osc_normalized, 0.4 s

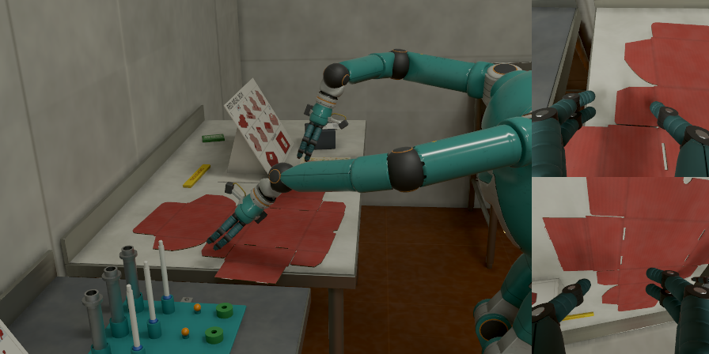R 630 -92 971, 37 14 -92, -1 99 15, 71, tips 0 -47 145, 12 41 146, -12 41 146. L 813 243 862, 71 -7 -70, -10 -99 -1, 70, tips 0 47 146, 12 -40 147, -12 -40 147. Base. Camera 436 1627 1548, 17 -92 -35, -99 -16 -5

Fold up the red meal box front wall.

[0.429, -0.263, -0.432, 0.079, -0.229, -0.009, 0.04, 0.000, 0.031, 0.000, 0.000, -0.014, 0.000, 0.000, -0.014, 0.000, 0.000, 0.000, 0.000, 0.000, 0.000, 0.000, 0.20, 0.000, -0.038, -0.003, 0.000, 0.038, -0.003, 0.000, 0.038, -0.003, 0.000, 0.000, 0.000]
